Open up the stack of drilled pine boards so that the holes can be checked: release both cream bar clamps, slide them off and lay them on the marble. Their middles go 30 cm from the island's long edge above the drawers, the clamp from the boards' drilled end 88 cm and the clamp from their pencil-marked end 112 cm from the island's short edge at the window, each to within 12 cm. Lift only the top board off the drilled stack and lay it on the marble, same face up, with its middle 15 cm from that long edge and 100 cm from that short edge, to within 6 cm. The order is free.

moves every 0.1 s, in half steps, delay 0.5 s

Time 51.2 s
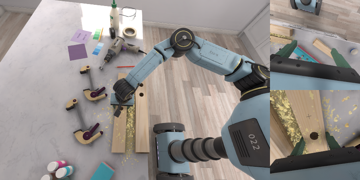C561 R496668309497600500400497500063e553586353 L541584199500600500500500400110e586550144

hold
hold
hold
hold
hold
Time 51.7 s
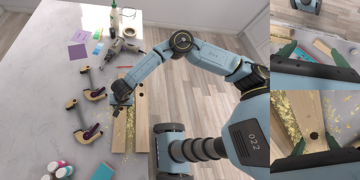C561 R496668309500600500400500500063e552587351 L541584199500600500500500400110e586550144

hold
hold
hold
hold
hold
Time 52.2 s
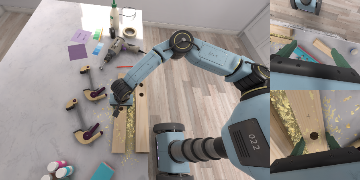C561 R496668309500600500400500500063e552587351 L541584199500600500500500400110e586550144

hold
hold
hold
hold
hold
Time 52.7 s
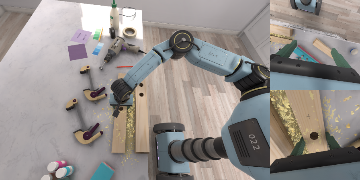C561 R496668309500600500400500500063e552587351 L541584199500600500500500400110e586550144

hold
hold
hold
hold
hold
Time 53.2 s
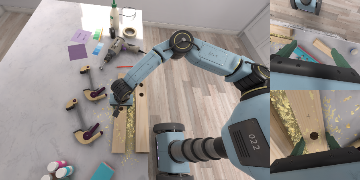C561 R496668309500600500400500500063e552587351 L541584199500600500500500400110e586550144

hold
hold
hold
hold
hold
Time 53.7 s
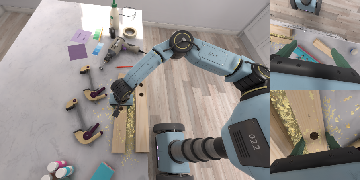C561 R496668309500600500400500500063e552587351 L541584199500600500500500400110e586550144

R500498500
hold
hold
hold
hold
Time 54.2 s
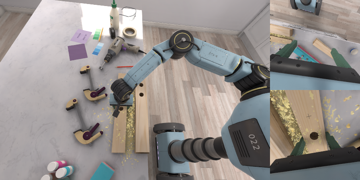C561 R496668309500600500400500500063e552587351 L541584199500600500500500400110e586550144

R500500500500500500515
hold
hold
hold
R499496501
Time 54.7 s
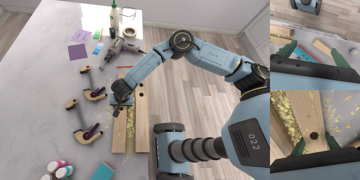C561 R496668309500600500400500500063e552587351 L541584199500600500500500400110e586550144

R499486501
R499464501
R500440500
R503422503
R508412509
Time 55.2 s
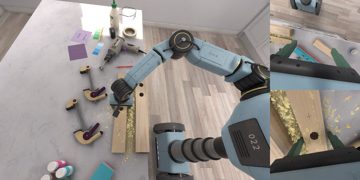C561 R496668309500600500400500500078e552587351 L541584199500600500500500400110e586550144

R516410518
R522412528
R526418533
R528424534e534456532
R524438530e528466526
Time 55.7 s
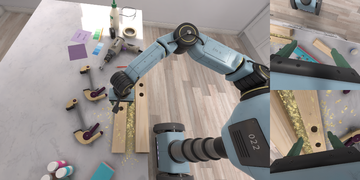C561 R496653310500600500400500500078e554581353 L541584199500600501500501400110e586550144

R517456519
R511476512
hold
hold
hold
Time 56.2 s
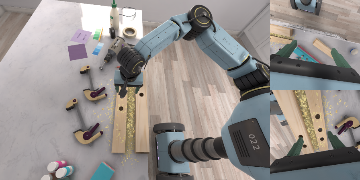C561 R503631318500600500400500500078e562569362 L541584199500600501500501400110e586550144

hold
hold
hold
hold
hold
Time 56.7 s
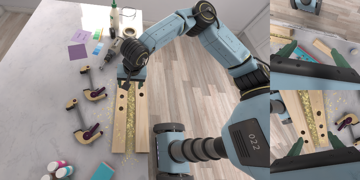C561 R504626320500600500400500500078e565566365 L541584199500600501500501400110e586550144

hold
hold
hold
hold
hold
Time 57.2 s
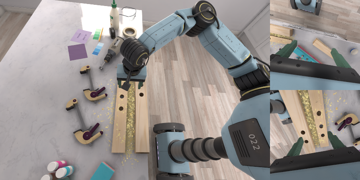C561 R504626320500600500400500500078e565567365 L541584199500600500500500400110e586550144

hold
hold
hold
hold
hold
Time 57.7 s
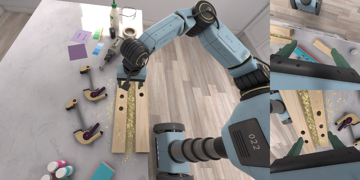C561 R504626320500600500400500500078e565567365 L541584199500600500500500400110e586550144

hold
hold
hold
hold
hold
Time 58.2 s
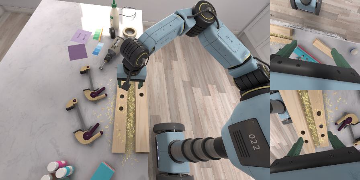C561 R504626320500600500400500500078e565567365 L541584199500600500500500400110e586550144

hold
hold
hold
hold
hold
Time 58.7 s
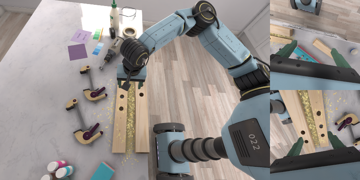C561 R504626320500600500400500500078e565567365 L541584199500600500500500400110e586550144

hold
hold
hold
hold
hold
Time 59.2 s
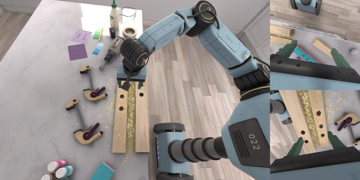C561 R504626320500600500400500500078e565567365 L541584199500600500500500400110e586550144

hold
hold
hold
hold
hold
